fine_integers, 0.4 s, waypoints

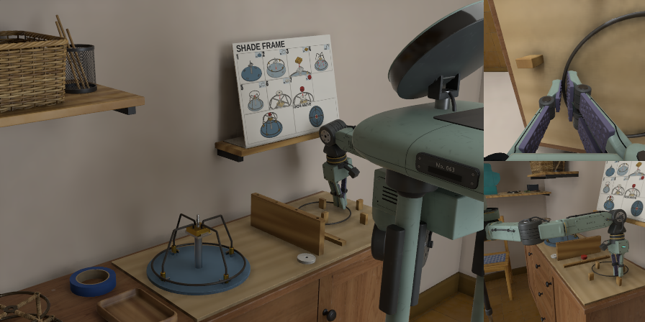R 796 -361 37, 1 -21 -98, -6 98 -21, 7. Camera -608 977 761, 79 -53 -29, -56 -83 1
79618,-36093,3701,-887,31194,-3303,685

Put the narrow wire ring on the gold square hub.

79817,-36453,3899,-2340,30547,-5600,10
